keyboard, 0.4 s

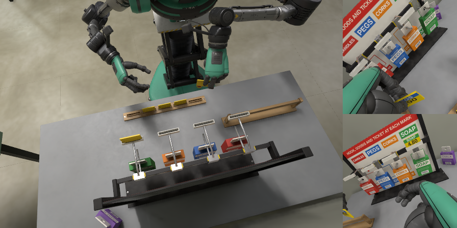R -113 618 404, 89 44 -4, -6 3 -100, 51, tips 15 14 124, 24 80 125, 7 79 125, -10 40 66, -22 40 59. L 115 614 385, 0 100 0, 4 0 100, 0, tips 15 -39 125, 24 -52 126, 6 -54 125, -10 -43 56, -22 -42 51. Base. Camera 1605, -3 92 39, 100 3 0

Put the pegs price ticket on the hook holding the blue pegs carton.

L> a6 r37 s68 q6
